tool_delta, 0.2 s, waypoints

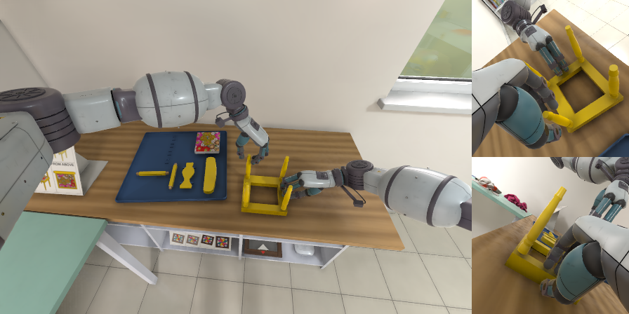R 208 649 428, -56 82 6, -82 -57 7, 18, tips 21 38 153, 30 77 154, 6 77 154. L 47 531 514, -18 98 3, -97 -18 18, 27, tips 22 -35 153, 34 -81 154, 9 -83 155. Base. Head 6 46. Camera 684, 0 72 70, 100 0 0

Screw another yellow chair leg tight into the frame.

R500495505501501501497t500500500i500500500m500494499 L498497508500504478498t500499500i500501500m500503500 B500500500
